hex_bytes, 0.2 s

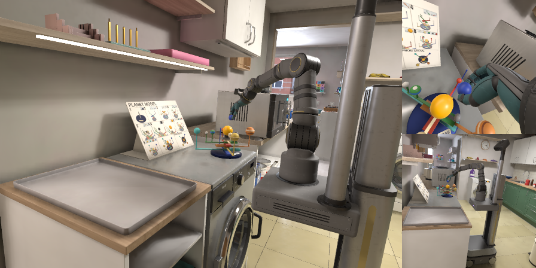R 177 144 1316, -34 94 -4, -14 0 99, 24, tips 13 20 104, 17 58 105, 4 56 106. Base. Camera 348, 1 18 98, 100 -5 0

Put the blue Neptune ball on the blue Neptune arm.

81F9DB887800800800E1F800800800800800800800800800800800800
